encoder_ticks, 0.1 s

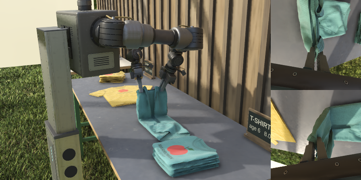R joints 83 7 -102 82 -56 12 -9, 486 44 178, -20 39 -90, -11 -92 -38, 8. L joints 70 29 -89 126 -68 -18 156, 364 67 179, -5 -40 -91, -38 -84 39, 8. Torso joints 865. Base. Camera -394 -1340 673, 44 85 -29, 88 -47 -3
2992,2127,884,2986,1406,2183,1945,8,2846,2375,1038,3479,1270,1847,3826,8,865,0,0,2048

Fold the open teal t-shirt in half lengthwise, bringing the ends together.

2998,2145,890,3010,1402,2182,1950,8,2866,2347,1036,3476,1250,1863,3847,8,865,0,0,2048
